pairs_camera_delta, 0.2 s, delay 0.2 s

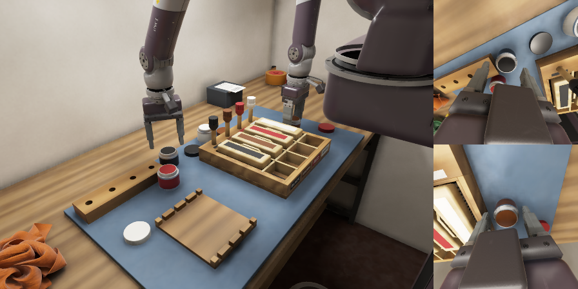R 258 -85 967, 2 86 50, 64 -40 66, 70. L -138 -9 780, 2 87 50, 97 -14 22, 70. Base. Camera 1276, -2 -87 -50

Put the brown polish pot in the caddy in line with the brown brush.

R: position x=+1 y=+1 z=+1 rotation rx=+0.3 ry=-0.1 rz=+0.2 grip=-28 | base forward=+0 left=+0 turn_left=+0.0
